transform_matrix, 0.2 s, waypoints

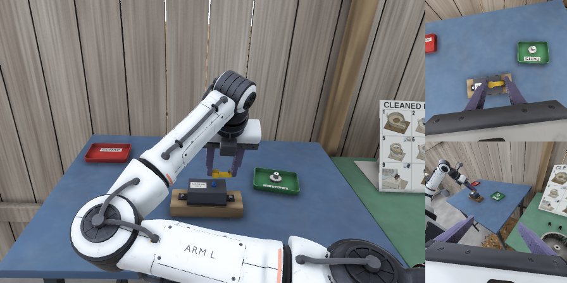R 334 -53 247, 31 78 -54, 77 -54 -33, 128. L 372 508 117, 39 16 -91, 37 -93 0, 48. Camera -232 334 520, 84 28 -46, 34 -94 6
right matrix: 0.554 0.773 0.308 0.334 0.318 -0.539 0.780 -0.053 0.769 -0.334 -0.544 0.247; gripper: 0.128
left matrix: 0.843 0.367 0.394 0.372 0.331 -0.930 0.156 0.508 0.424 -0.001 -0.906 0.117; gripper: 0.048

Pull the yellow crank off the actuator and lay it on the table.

right matrix: 0.554 0.773 0.308 0.334 0.318 -0.539 0.780 -0.054 0.769 -0.334 -0.544 0.247
left matrix: 0.844 0.364 0.393 0.380 0.329 -0.931 0.157 0.470 0.424 -0.003 -0.906 0.113; gripper: 0.038
